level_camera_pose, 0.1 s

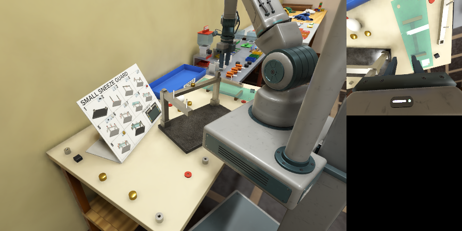R 266 422 1110, 0 100 0, 74 0 67, 40. Base. Camera 630, -1 56 83, 100 2 0
R567606527500600500574500567040 B500500500

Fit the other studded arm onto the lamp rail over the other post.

R574613538500600501573500568040
